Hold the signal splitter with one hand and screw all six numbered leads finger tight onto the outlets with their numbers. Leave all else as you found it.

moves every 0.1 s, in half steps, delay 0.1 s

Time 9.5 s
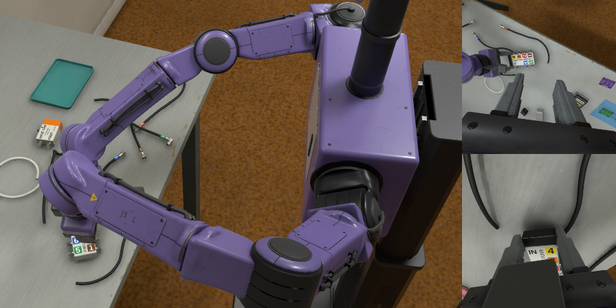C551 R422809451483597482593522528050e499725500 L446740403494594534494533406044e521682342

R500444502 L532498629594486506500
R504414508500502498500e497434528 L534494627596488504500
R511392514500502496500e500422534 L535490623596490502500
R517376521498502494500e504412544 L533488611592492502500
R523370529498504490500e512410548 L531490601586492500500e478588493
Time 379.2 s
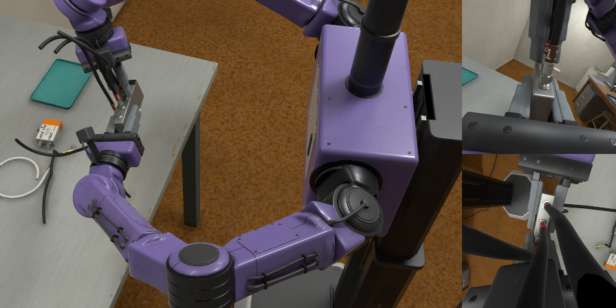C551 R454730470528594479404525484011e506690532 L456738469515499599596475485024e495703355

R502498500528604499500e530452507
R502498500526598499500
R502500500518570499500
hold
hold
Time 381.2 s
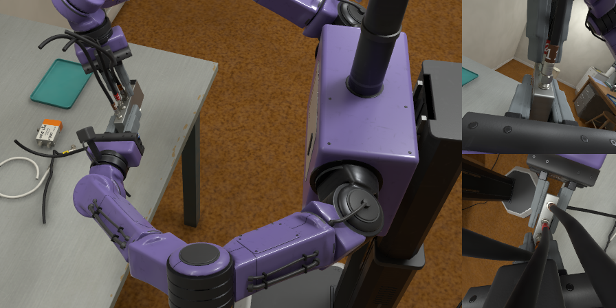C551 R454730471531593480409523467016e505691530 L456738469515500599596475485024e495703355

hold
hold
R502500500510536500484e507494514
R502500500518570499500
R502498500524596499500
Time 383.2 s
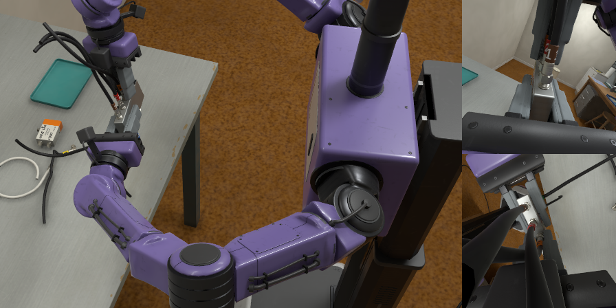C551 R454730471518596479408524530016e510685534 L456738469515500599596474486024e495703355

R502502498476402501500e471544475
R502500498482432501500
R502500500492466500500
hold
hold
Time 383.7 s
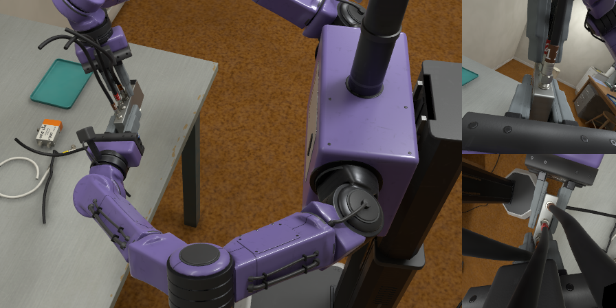C551 R454730470531593479408524468016e504692530 L456738469515500599596475485024e495703355

R502500500
hold
R500500498502504500484
R500500498508530500500
R500500500518564499500
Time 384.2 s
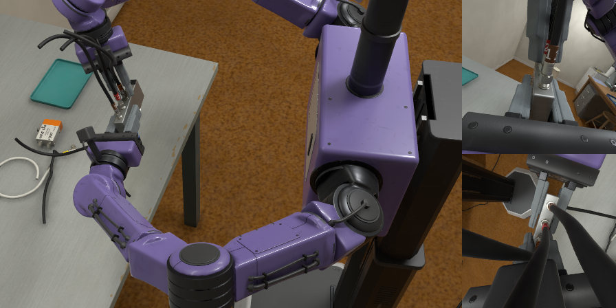C551 R454730471531593480408524468014e504692530 L456738469515500599596475485024e495703355

R502500500524590501500
R502500500528600501500e529456519
R502500500528602499500
R502500500526598499500
R502500500518572499500
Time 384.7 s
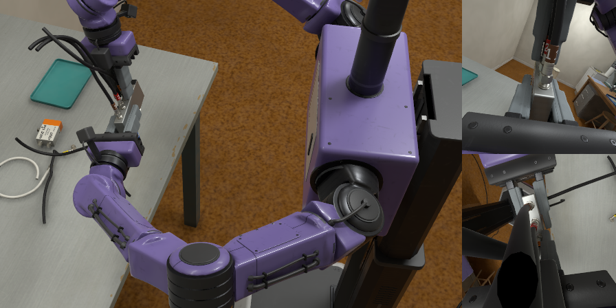C551 R454730470518596480408524530011e509685534 L456738469515499599596475485024e495703355

R502500500510538500500
hold
hold
hold
hold
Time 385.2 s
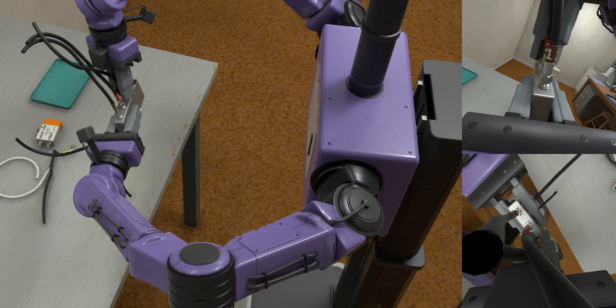C551 R454730471512598482422520559011e512680533 L456738469515500599596474485024e495703355

hold
R502500500492464500510e486522505
R502500500484430501505
R500500500476404499500
R498502502474398499500
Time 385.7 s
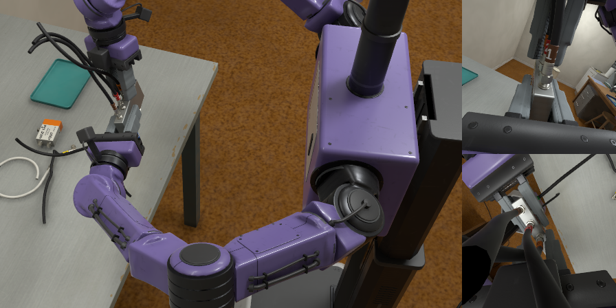C551 R454730470515597481413522544019e511682534 L456738469515500599596474485024e495703355

R500502500474396499500e467550481
R502502498476402501500
R502500498482432501500
hold
R502500500498490500500
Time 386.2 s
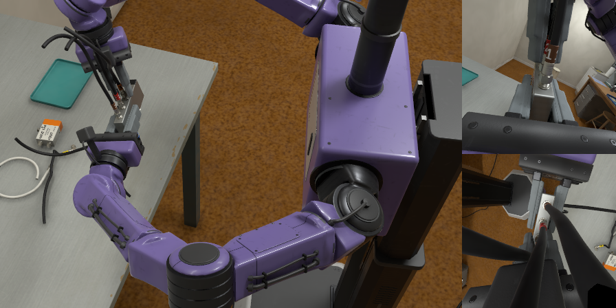C551 R454730470531593479408524469016e504692530 L456738469515500599596475485024e495703355

hold
hold
hold
R500500500510534500484
R502498502520568499500e519474521
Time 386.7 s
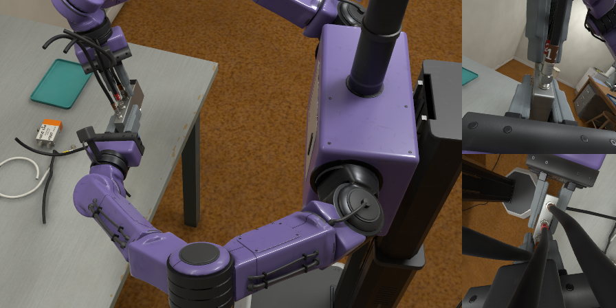C551 R454730470531593480409524467016e504692530 L456738469515500599596475485024e495703355

R502498502526594501500
R504498502528602501500
R502498500528604501500
R502498500526598499500e528454499
R502498500518568499500
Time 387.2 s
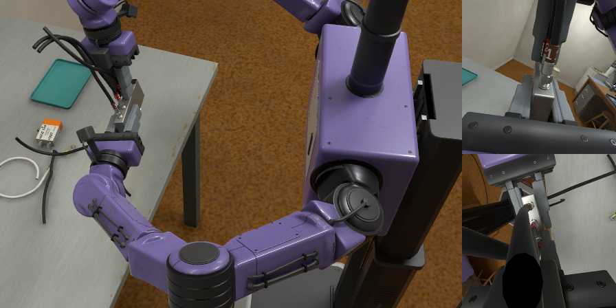C551 R454730471516597481411523539011e511682534 L456738469515499599596475485024e495703355

hold
R500500502504510500500
R500500502
hold
hold
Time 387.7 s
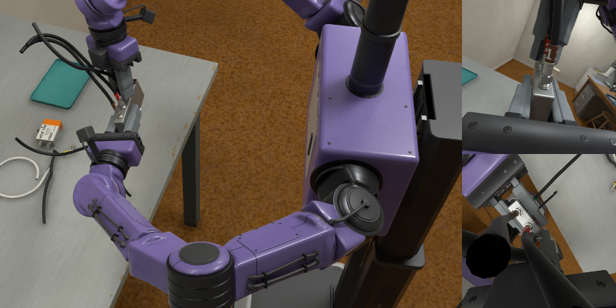C551 R454730471512598483422520559011e512680534 L456738469515500599596475485024e495703355

R502498500492464498510
R502500500482430499505
R502500502476404499500
R500502502474398501500e468550491
R500500500474396501500
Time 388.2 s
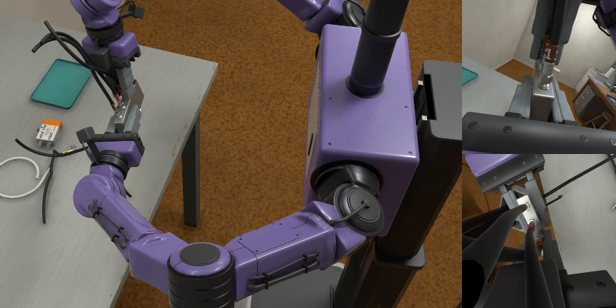C551 R454730471519596480407524529016e510684534 L456738469515500599596474485024e495703355

R500500498476402501500
R502500498484432501500
R502502498492466500500
hold
R502500500500498500500
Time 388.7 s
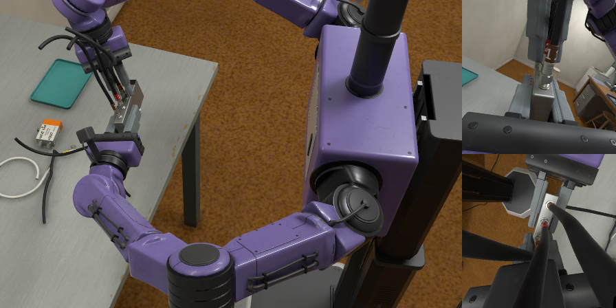C551 R454730471531593480408523467016e505692530 L456738469515500599596475485024e495703355

hold
hold
R500500500
R500500500502506500484
R502500500510534500500e509490514
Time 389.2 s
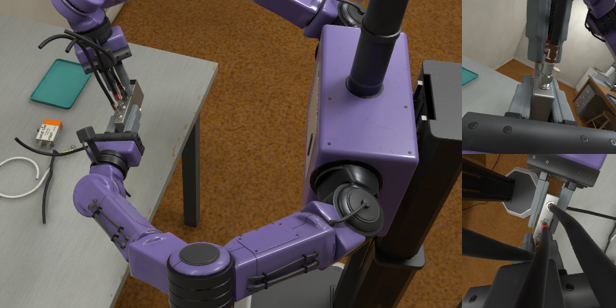C551 R454730471531593480409524466016e505692530 L456738469515500599596475485024e495703355

R502498500518568499500
R502498500524594501500
R504498500528602501500e529456519
R504498500528604499500
R502500500526596499500
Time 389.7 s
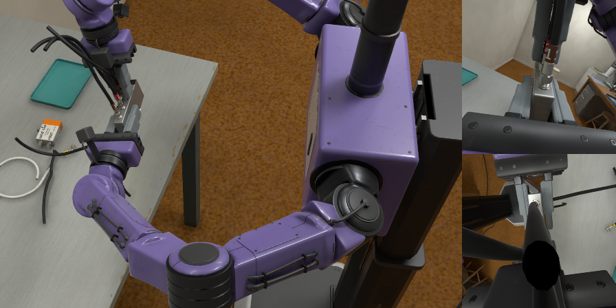C551 R454730471521595479404525516011e508686534 L456738469515499599596475485024e495703355

R500500500518568499500
hold
hold
hold
hold
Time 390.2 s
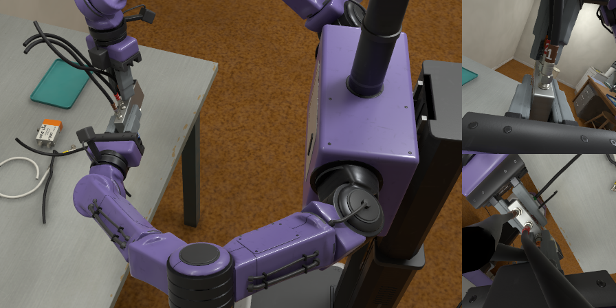C551 R454730471512598483422520559011e512680533 L456738469515499599596474485024e495703355

hold
R502500500492466500510
R502500500482430501505e478536507
R500500500476404499500
R500500502474398499500
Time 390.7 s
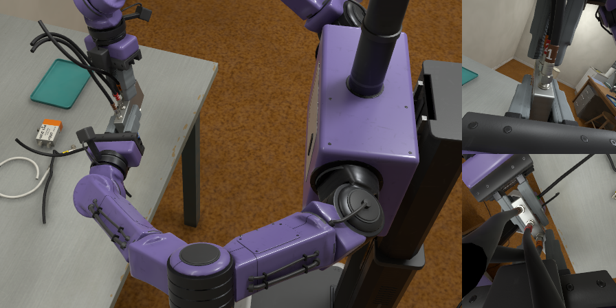C551 R454730470515597481413522544019e511682534 L456738469515500599596474485024e495703355

R500502500474396499500e467550479
R502502498476402501500
R502502498482432501500
R502500500492466500500
hold
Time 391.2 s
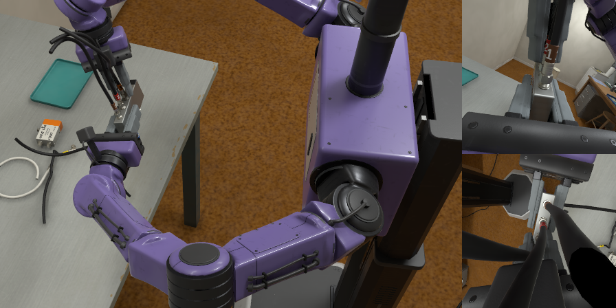C551 R454730471530593479407524471016e505692531 L456738469515500599596475485024e495703355

hold
hold
hold
R500500498
R500500498506518502484
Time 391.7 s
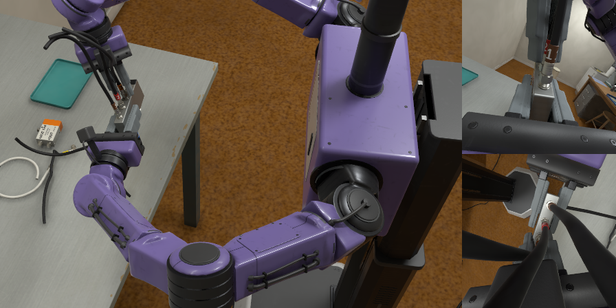C551 R454730471532593480409524467016e504692530 L456738469515500599596475485024e495703355

R502500498514552501500
R502498500522582501500e523468525
R504498500524598501500
R502498500526602499500
R502498500526604499500e528452503
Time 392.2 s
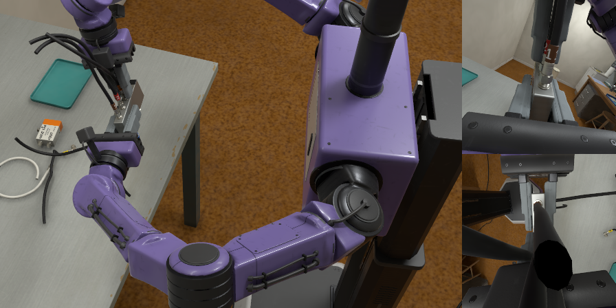C551 R454730471523595479403525508011e508688534 L456738469515499599596475485024e495703355

R502498498522584499500
R502500498514550499500
hold
hold
hold
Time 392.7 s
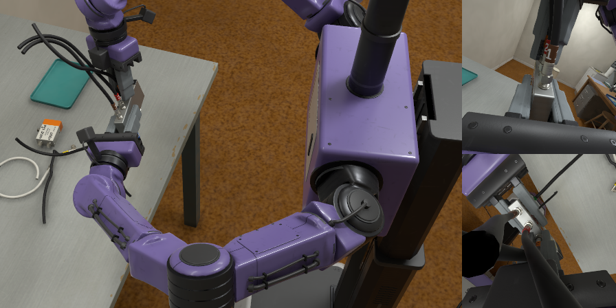C551 R454730470512598483422520559011e512680534 L456738469515499599596475485024e495703355

R502500500500500500500
hold
hold
hold
hold
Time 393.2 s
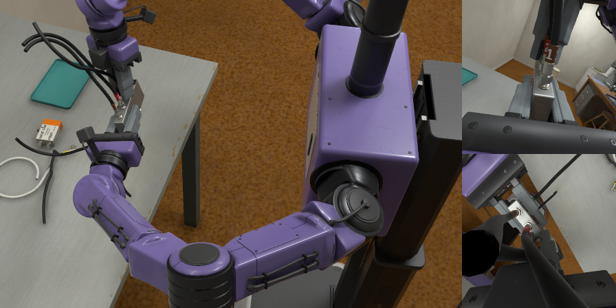C551 R454730470512598483422520560011e512680534 L456738469515499599596475485024e495703355

R502500500492464498510
R502498500482430499505
R500500500476404499500
R498500502474398501500e466552492
R500502500474396501500
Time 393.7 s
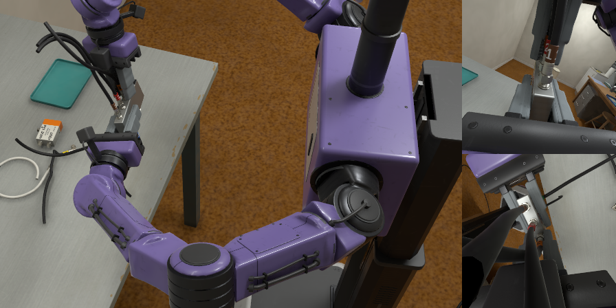C551 R454730470518596480408524530016e510684534 L456738469515499599596474485024e495703355

R500502500474402501500
R502502498482430501500
hold
hold
hold
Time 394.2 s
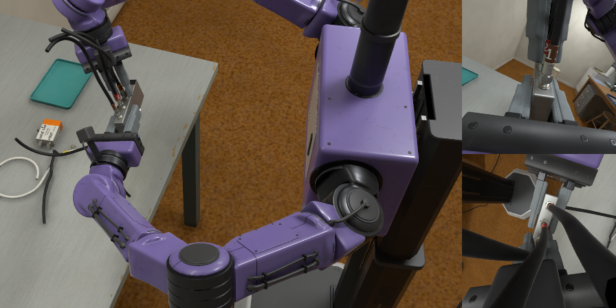C551 R454730470531593479408523467016e504692530 L456738469515500599596475485024e495703355

hold
hold
R500500500512534499484
R500498502520568499500e517474519
R502498502526594501500
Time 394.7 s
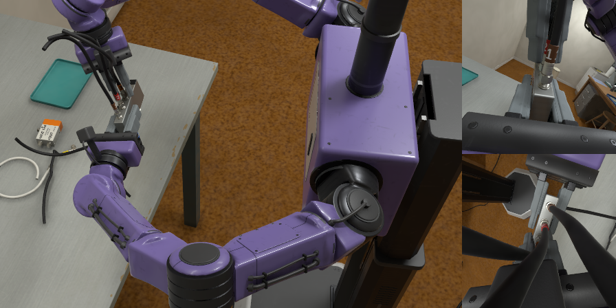C551 R454730470531593479407524471014e505692531 L456738469515500599596475485024e495703355

R504498502528602501500
R502498502528604501500e530452509
R502498500526598499500
R500498500518568499500
hold
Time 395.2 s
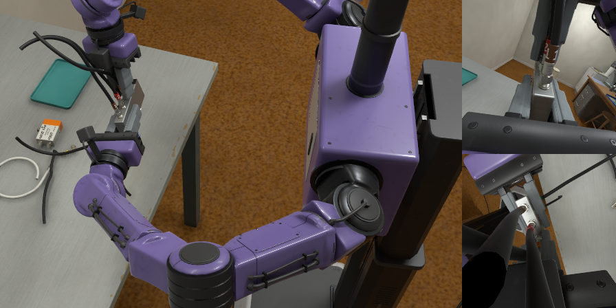C551 R454730471515597481414522546011e511682534 L456738469516499599596475485024e495703355

R502500502504510500500
R502500502
hold
hold
R502498500492464498510
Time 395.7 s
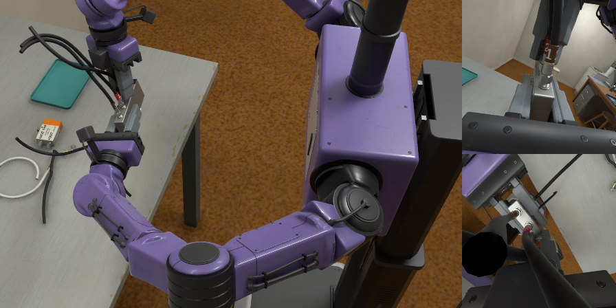C551 R454730471512598483422520559011e512680534 L456738469515500599596475485024e495703355

R502498500484430499505
R500500502476404499500e468550499
R498502502474398499500
R500502500474396499500
R500502498476402501500
